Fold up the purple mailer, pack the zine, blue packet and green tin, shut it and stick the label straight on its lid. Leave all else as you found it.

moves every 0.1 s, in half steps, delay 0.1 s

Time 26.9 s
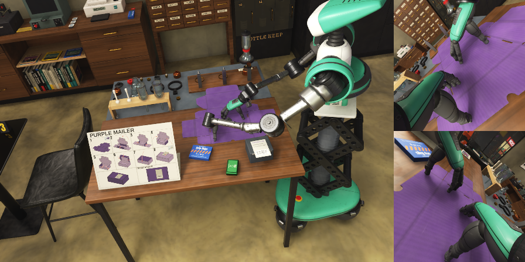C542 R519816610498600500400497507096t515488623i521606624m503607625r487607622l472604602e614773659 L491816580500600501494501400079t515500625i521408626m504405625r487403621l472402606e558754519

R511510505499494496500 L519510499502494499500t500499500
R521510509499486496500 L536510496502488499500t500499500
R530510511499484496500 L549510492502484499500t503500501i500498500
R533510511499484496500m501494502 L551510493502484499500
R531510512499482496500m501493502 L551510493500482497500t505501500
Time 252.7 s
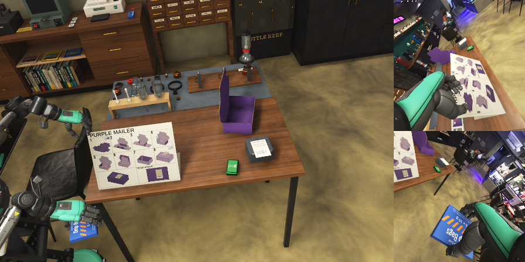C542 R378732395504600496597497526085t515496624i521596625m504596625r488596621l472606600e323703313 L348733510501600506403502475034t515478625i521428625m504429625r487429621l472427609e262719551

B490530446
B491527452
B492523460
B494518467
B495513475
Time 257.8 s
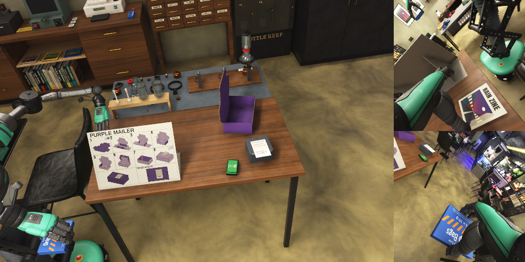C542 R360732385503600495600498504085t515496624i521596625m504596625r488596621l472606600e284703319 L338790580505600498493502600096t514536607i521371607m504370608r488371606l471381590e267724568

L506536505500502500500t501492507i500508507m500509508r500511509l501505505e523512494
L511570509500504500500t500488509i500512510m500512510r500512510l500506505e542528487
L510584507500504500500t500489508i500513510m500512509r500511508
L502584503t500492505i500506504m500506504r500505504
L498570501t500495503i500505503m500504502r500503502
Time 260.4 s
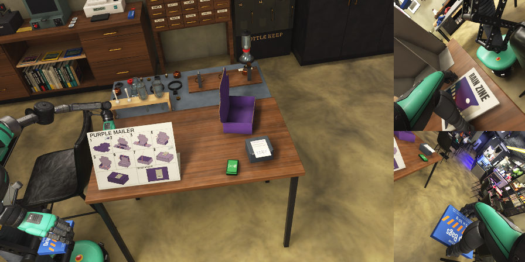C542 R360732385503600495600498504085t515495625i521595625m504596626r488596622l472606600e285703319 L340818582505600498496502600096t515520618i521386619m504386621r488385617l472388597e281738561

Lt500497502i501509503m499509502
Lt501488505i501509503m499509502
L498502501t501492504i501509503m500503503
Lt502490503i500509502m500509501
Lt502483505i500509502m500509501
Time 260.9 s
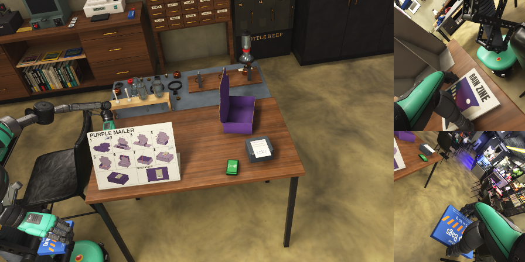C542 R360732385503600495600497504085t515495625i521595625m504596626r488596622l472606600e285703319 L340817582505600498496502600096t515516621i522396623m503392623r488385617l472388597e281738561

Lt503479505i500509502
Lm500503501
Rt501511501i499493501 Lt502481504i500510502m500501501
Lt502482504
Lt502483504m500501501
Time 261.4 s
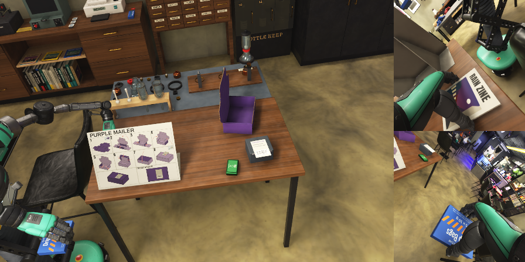C542 R360732385503600495600497504085t515496624i521595625m504596626r488596622l472606600e285703319 L340817582506600498496502600096t516513623i523397624m503396624r488385617l472388597e281738561

Lm500500501
L499502498
L499484498
L499460498
L500430500i500510502m500504500
L498412501t500485503m500505500
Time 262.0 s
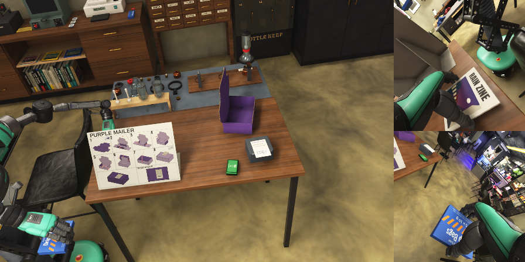C542 R360732386503600495600498504085t516496624i521596625m504596626r488596622l472606600e285703319 L340814582505600498496502600096t517512623i523396623m503395624r488385617l472388597e278735563

L500404500m500506501
L502404499m500506501
Rt499511502m501497500 L503402490500494500500m500507501
L503400480500488500500
L503396470497482500500
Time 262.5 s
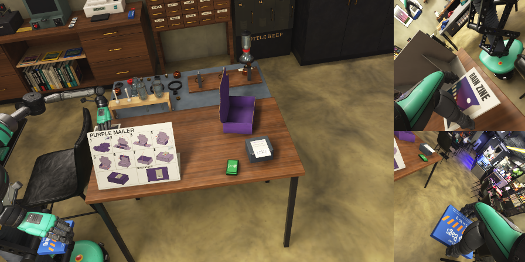C542 R360732385503600495600498504085t515496624i521595625m504596626r488596622l472606600e284703319 L340790581505600499494502600096t517512623i523396623m503396624r488385617l472388597e270725568

L505394467497480500500
L507392465500480500500
L509392464500480500500
L508392463498480501500
L506396461498478501500
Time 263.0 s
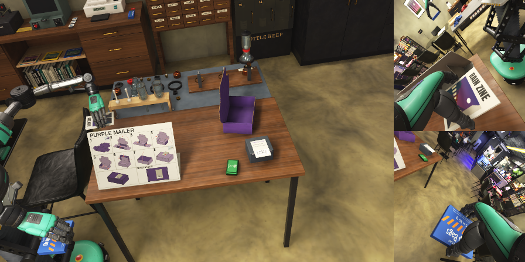C542 R360732385503600495600498504085t515495625i521595625m504596626r488596622l472606600e285703319 L342762573506600500477502597096t517512623i523396623m503396624r488385617l472388597e260716570

L508406450499470498500
L512420435499462498500
L513434419498452501500
L517444407498446501500e467486499
L518456398499442498500e474492499
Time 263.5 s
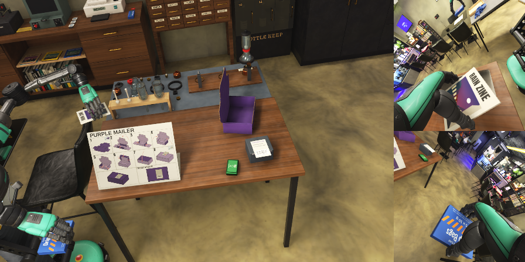C542 R360732386503600495600498504085t515495625i521595625m504596626r488596622l472606600e285703319 L344740558505600501449502586096t517512623i523396623m503396624r488385617l472388597e253711570

L519464396499440498500e487498499
L519480393497438500500
L519492390497436500500
L520500387498436501500
L520500387498436501500
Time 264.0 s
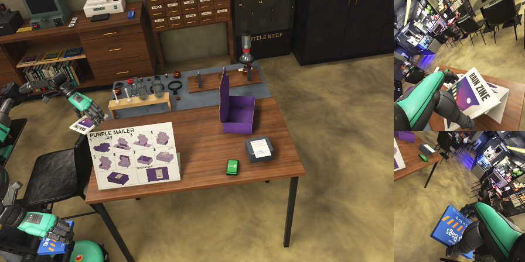C542 R360732385503600495600498504085t515495625i521595625m504596626r488596622l472606600e285703319 L349732531504600504412502547096t517512623i523396623m503396624r488385617l472388597e253711570

L521498389499434498500e628538482
L520496397499438498500
L514494433499460498500
L504498475
hold
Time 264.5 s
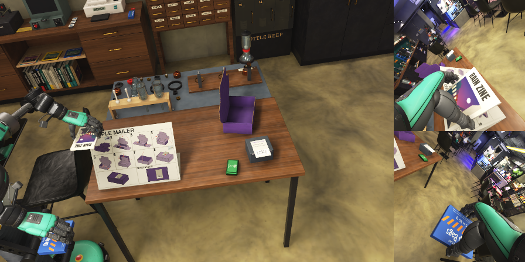C542 R360733385503600495600498504085t515495625i521595625m504596626r488596622l472606600e284703319 L354732505502600505400502498096t517512623i523396623m503396624r488385617l472388597e281719565

hold
hold
hold
L502500499
L502502499
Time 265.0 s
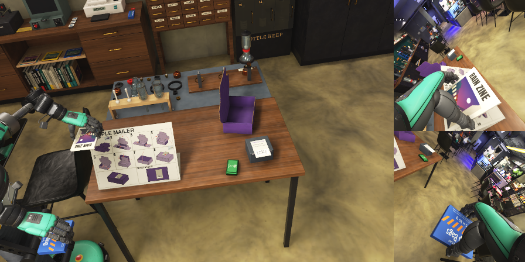C542 R360732386503600495600497504085t515495625i521595625m504596626r488596622l472606600e284703319 L354732505502600505400502496096t517512623i523396623m503396624r488385617l472388597e282719565

hold
hold
hold
hold
B501498503
B503493511
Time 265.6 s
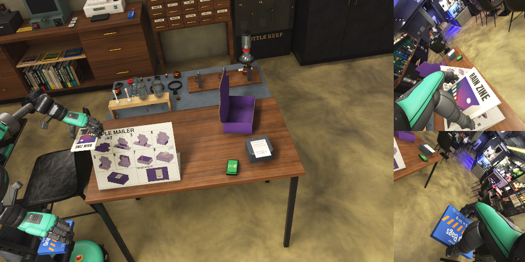C542 R360732385503600495600498504085t515495625i521595625m504596626r488596622l472606600e284703319 L354733505502600505400502497096t517512623i523396623m503396624r488385617l472388597e282719565

B507484522
B511476534
B515468546
B519461556
L502498496 B522455564
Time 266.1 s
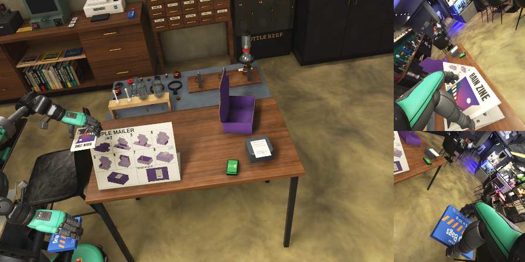C542 R369732388503600495599497514085t515495625i521595625m504596626r488596622l472606600e301703314 L352733506502600505401502487096t517512623i523396623m503396624r488385617l472388597e275719558

B524451571
B526449576
B528446580
B529445581
B529445581
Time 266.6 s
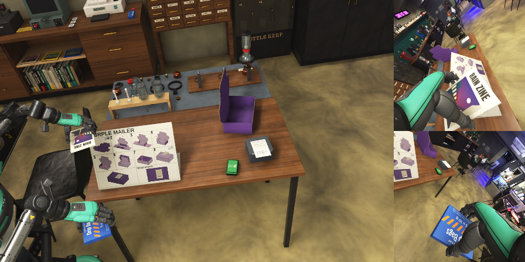C542 R394732396504600497592497539085t515495625i521595625m504596626r488596622l472606600e347703307 L347732506500600505407502462096t517512623i523396623m503396624r488385617l472388597e259719537

B527447578
B525450574
B523454568
B521459560
Ri500493501m499497500 B517465551
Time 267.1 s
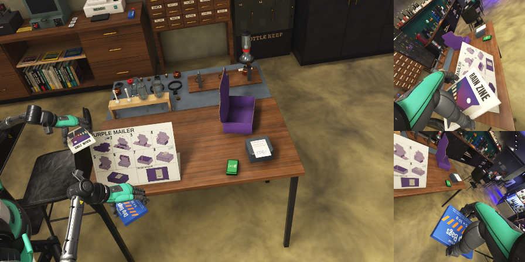C542 R419732412505600498578498563085t515495625i521595625m504596626r488596622l472606600e397703314 L343732505499600505421502438096t517512623i523396623m503396624r488385617l472388597e249719511

B513472540
B509480529
B505488517
hold
B501498501
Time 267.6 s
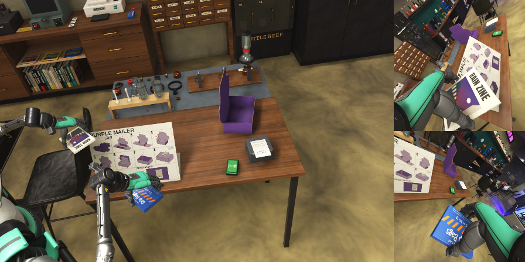C542 R429733422505600499569498572085t515495625i521596625m503596626r488596622l472606600e420703322 L342732504498600505430502428096t517512623i523396623m503396624r488385617l472388597e247719497

B503497500
B506494500
B508492500
B511490501
B513488501
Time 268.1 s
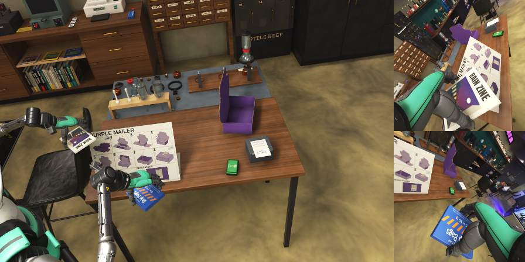C542 R430732423505600498569497573085t515495625i521596625m503596626r488596622l472606600e423703322 L343732504498600505431502428096t517512623i523396623m503396624r488385617l472388597e250719497

B514485501
B516483501
B518482502
B520480502
B522478502
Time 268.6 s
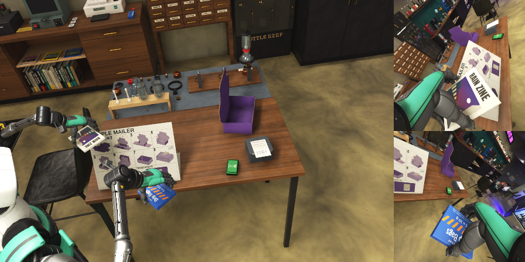C542 R441732423505600499568497573085t515495625i521596625m503596626r488596622l472606600e434703323 L354732505498600505431502428096t517512623i523396623m503396624r488385617l472388597e261719497

B524476502
B526474502
B528472502
B529470502
B531469503
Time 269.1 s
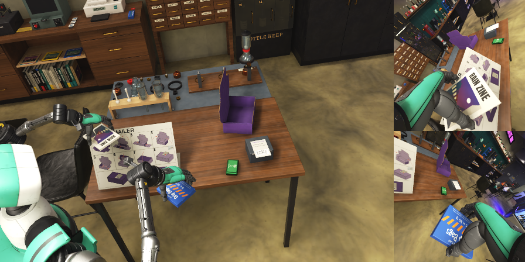C542 R459732425505600499568497573085t515495625i521596625m503596626r488596622l472606600e453703324 L371732506498600505431502427096t517512623i523396623m503396624r488385617l472388597e278719497

B533467503
B534466503
B535464503
B537463503
B539462503
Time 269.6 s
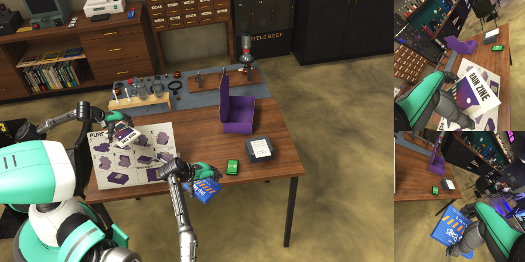C542 R484732427505600499567498574085t515495625i521596625m503596626r488596622l472606600e478703326 L394733507498600505432502427096t517512623i523396623m503396624r488385617l472388597e301719497

B540461503
B541459504
B542458504
B543457504
Rt499511501i500492501m501497500r500498500 B543456503
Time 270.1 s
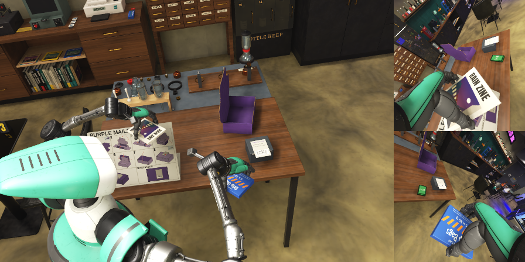C542 R513732430505600499566498575085t515495625i521596625m503596626r488596622l472606600e509703329 L423732509498600505433502426096t517512623i523396623m503396624r488385617l472388597e330719498

B544455503
B545454504
B546454504
B547453504
B547453504
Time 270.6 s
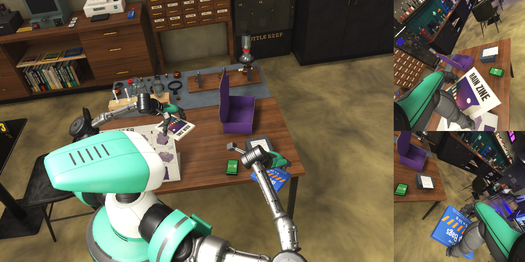C542 R545732433505600499565497576085t515495624i521595626m504596626r488596622l472606600e542703333 L454732511498600505434502425096t517512623i523396623m503396624r488385617l472388597e361719499

B547453504
B547453504
B548452504
B548452504
B548452504
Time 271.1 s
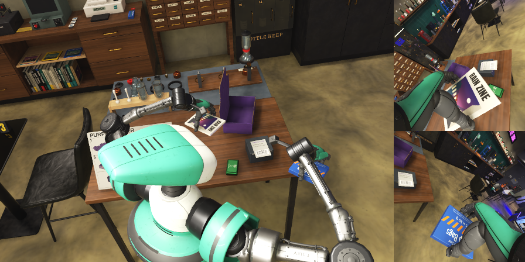C542 R580732438505600499564497577085t515495624i521595626m504596626r488596622l472606600e578703337 L487732514498600505435502424096t517512623i523396623m503396624r488385617l472388597e395719501

B548452504
B547453504
B547453504
B546453504
Rt501512502i499493501 B546454504
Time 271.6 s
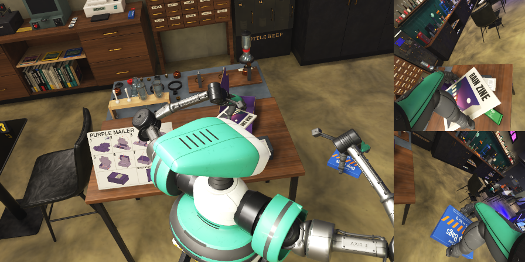C542 R614732443505600499563498578085t515495624i521595626m504596626r488596622l472606600e614703342 L521732517498600505436502423096t517512623i523396623m503396624r488385617l472388597e428719503

B545455504
B545455503
B544456503
B543457504
B542458504
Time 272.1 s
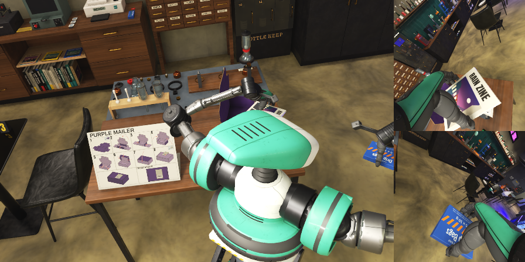C542 R647732448505600499562498578085t515495624i521595626m504596626r488596622l472606600e648703347 L553732521498600505437502422096t517512623i523396623m503396624r488385617l472388597e460719506

B541459503
B540460503
B539461503
B537463503
B535464503
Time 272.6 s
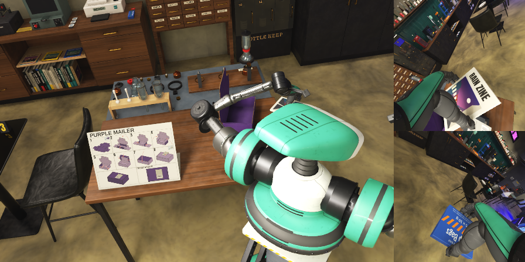C542 R676732453505600499561498579085t515495624i521596626m504596626r488596622l472606600e679703352 L581732525497600505438502421096t517512623i523396623m503396624r488385617l472388597e489719508

B534466503
Rt499511501r501498500 B533467503
B532469503
B530470503
B528472502
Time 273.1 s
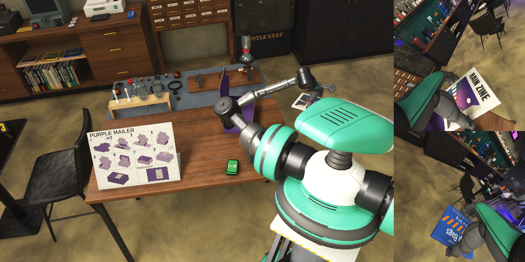C542 R703732458505600499560498580085t515495624i521595626m504596626r488596622l472606600e709703357 L607732529497600505439502421096t517512623i523396623m503396624r488385617l472388597e517719511

B526474502
B524476502
B522477502
B520479502
B518482502
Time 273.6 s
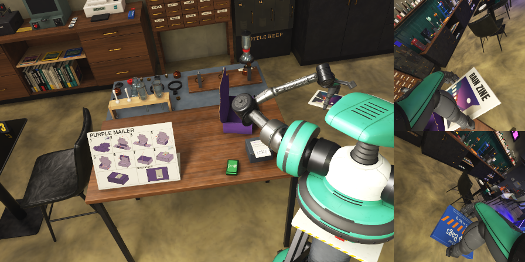C542 R719732461505600499559498580085t515495624i521595626m504596626r488596622l472606600e723703360 L623732531497600505440502420096t517512623i523396623m503396624r488385617l472388597e531719513

B516484501
B514485501
B513487501
B510490501
B508492500
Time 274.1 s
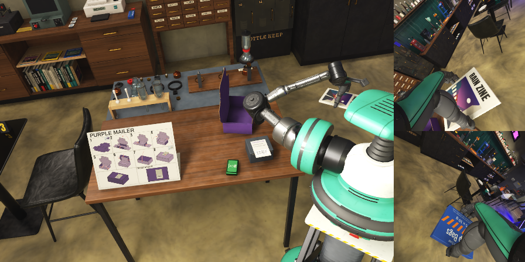C542 R731732463505600499559498581085t515495624i521595626m504596626r488596622l472606600e735703362 L634732533497600505440502420096t517512623i523396623m503396624r488385617l472388597e542719514

B506494500
B504496501
hold
hold
hold
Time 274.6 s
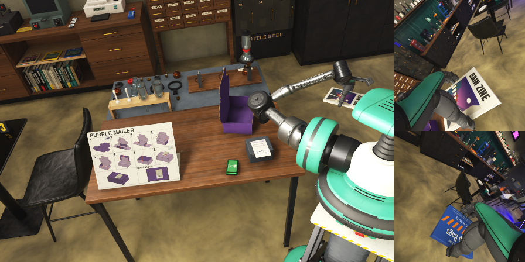C542 R734733464505600499559498581085t515495624i521595626m504596626r488596622l472606600e739703363 L637733534497600505440502420096t517512623i523396623m503396624r488385617l472388597e545719514

B501499501
B503498505
B507495510
Rt500512502r499497501 B511492516
B515489522
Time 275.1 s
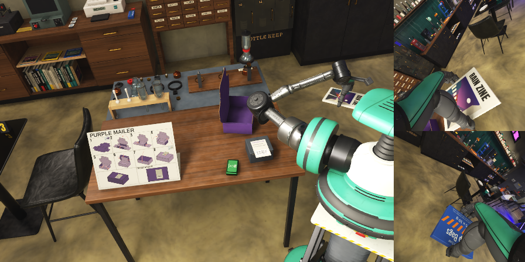C542 R734732466506600499558497582085t515495624i521595626m504596626r488596622l472606600e741703365 L636732534497600505441502419096t517512623i523396623m503396624r488385617l472388597e545719514

B519487528
Rr500499500 B523485533
B526482538
B529480543
B533478548
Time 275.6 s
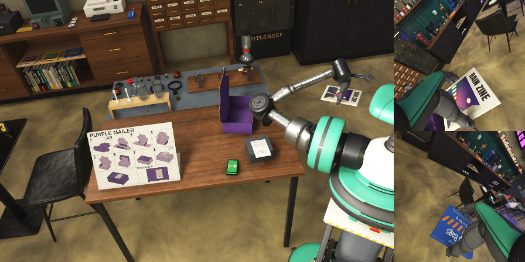C542 R740732482506600500549497587085t515495624i520595626m504596626r487596622l472606600e758703382 L635732539497600504450502413096t517512623i523396623m503396624r488385617l472388597e547719510

B536477553
B539475556
B541473559
B543472562
B545471565
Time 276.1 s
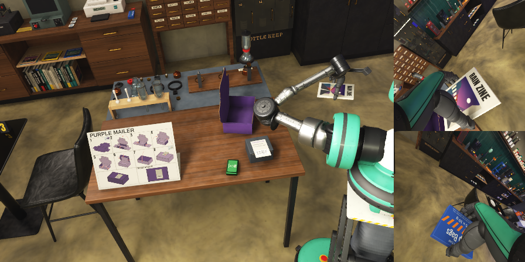C542 R746732512505600501531497595085t515495624i520595626m504596626r487596622l472606600e782703418 L632732549496600504468502405096t517512623i523396623m503396624r488385617l472388597e550719502

B547470567
B548469569
B548469570
B549469570
B549469570
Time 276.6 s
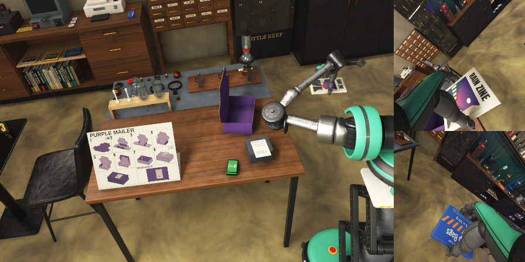C542 R744732552505600502507498600085t515495624i520595626m504596626r487596622l472606600e802703469 L625732559495600503492502400096t517512623i523396623m503396624r488385617l472388597e557719494

B549469570
B548470570
B547470568
B545471566
B543472563
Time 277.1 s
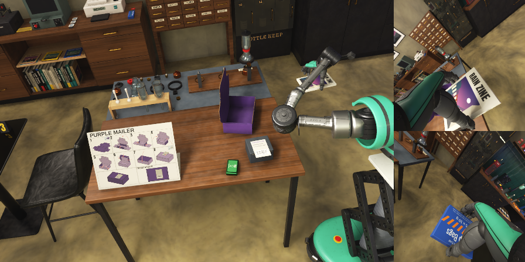C542 R732732591504600503482498598085t515495624i520595626m504596626r487596622l472606600e808703525 L614732568495600501517502402096t517512623i523396623m503396624r488385617l472388597e565719488

B542473560
B540474557
B537476553
B533478549
B530479545
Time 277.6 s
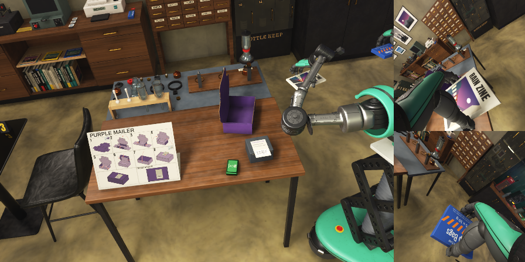C542 R714733621503600504461498592085t515495624i520595626m504596626r487596622l472606600e803703573 L604732574495600500538502408096t517512623i523396623m503396624r488385617l472388597e573719485

B527481540
B524484535
B520487529
B516489524
B512491518
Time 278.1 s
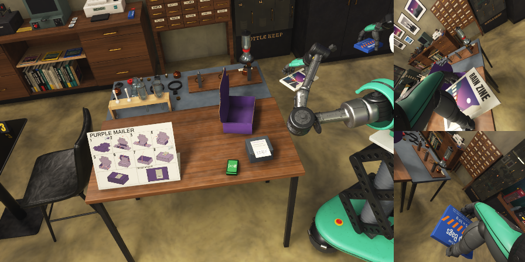C542 R699733638503600504448498586085t515495624i520595626m504596626r487596622l472606600e794703603 L597732576495600499551502414096t517512623i523396623m503396624r488385617l472388597e579719483

Rm500497500r501498500 B508494513
B504497506
B503498504
B505497508
B510495516
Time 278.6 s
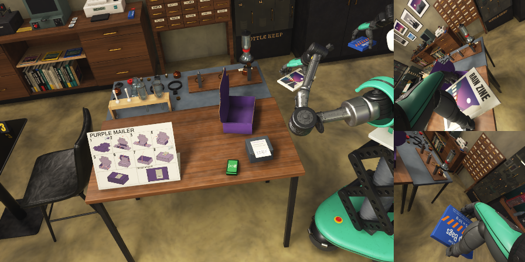C542 R694732642503600505445498583085t515495624i520595626m504596626r488596622l472606600e791703612 L595732576495600499554502416096t517512623i523396623m503396624r488385617l472388597e581719483

B516492524
B522489532
B527487540
B531486547
B534484553
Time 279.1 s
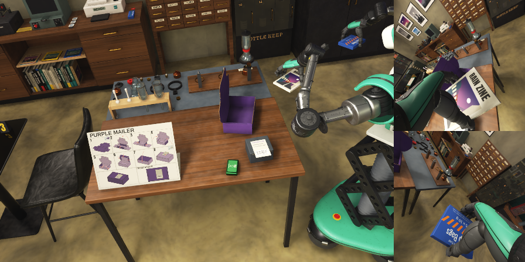C542 R681732650502600505437497578085t515495624i520595626m504596626r488596622l472606600e780703629 L589732575495600499562502422096t517512623i523396623m503396624r488385617l472388597e583719481

B537483558
B541481563
B543480566
B545480568
B546480570
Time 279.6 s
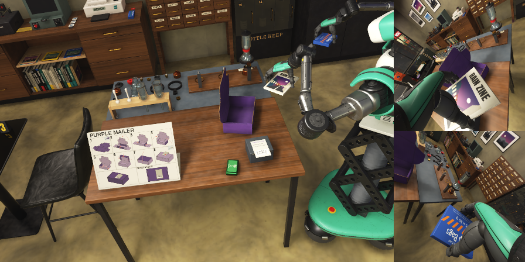C542 R649732664501600505422497563085t515495624i520595626m504596626r488596622l472606600e750703665 L575732570495600498577502437096t517512623i523396623m503396624r488385617l472388597e590719478

B546480570
B545479570
B544480568
B543481565
B540482561
